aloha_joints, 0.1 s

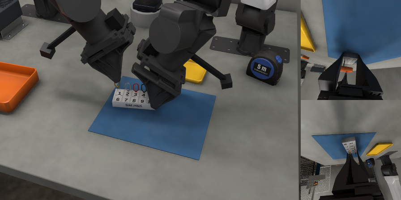R joints 43 28 84 47 60 -54, 352 50 64, -12 57 -81, -98 -22 0, 0. L joints 22 3 128 28 61 -51, 335 135 18, 11 -56 -82, 98 20 -1, 39. Camera 799 274 465, -69 -23 -68, -32 95 0
[0.376, 0.052, 2.239, 0.491, 1.065, -0.898, 0.53, 0.757, 0.495, 1.474, 0.819, 1.049, -0.937, 0.01]

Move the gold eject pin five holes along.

[0.376, 0.052, 2.239, 0.491, 1.065, -0.898, 0.48, 0.752, 0.519, 1.455, 0.822, 1.049, -0.943, 0.00]
